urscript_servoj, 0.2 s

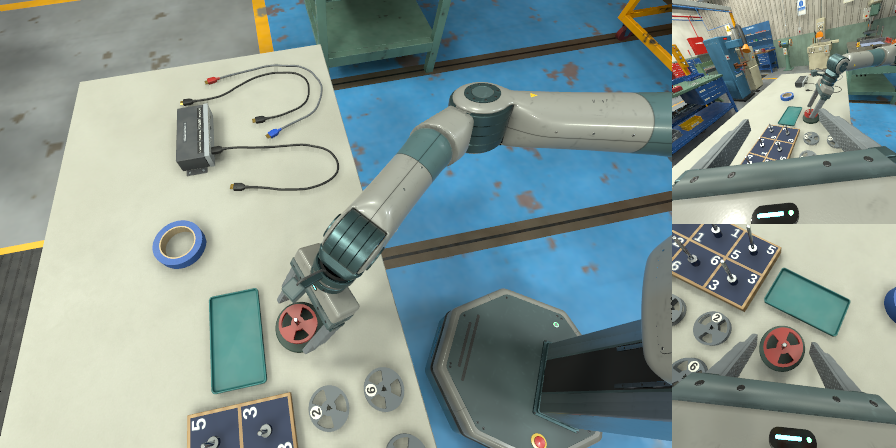R joints 81 -6 -82 73 -112 70 -156, 668 257 59, 28 38 -88, 81 -58 0, 98. L joints -10 52 71 119 -73 86 -21, 410 552 303, 84 -47 -28, -50 -87 -3, 128. Torso joints 655. Camera 530 339 710, 21 -41 -89, -91 -41 -3
servoj([1.4215, -0.0962, -1.4342, 1.2755, -1.9604, 1.2157, -2.7156]) # right
rq_move(61) # right
servoj([-0.1734, 0.9145, 1.2470, 2.0803, -1.2660, 1.5097, -0.3618]) # left
rq_move(0) # left
set_torso([0.655])

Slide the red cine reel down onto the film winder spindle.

servoj([1.4826, -0.0847, -1.3999, 1.3056, -1.9118, 1.2684, -2.7046]) # right
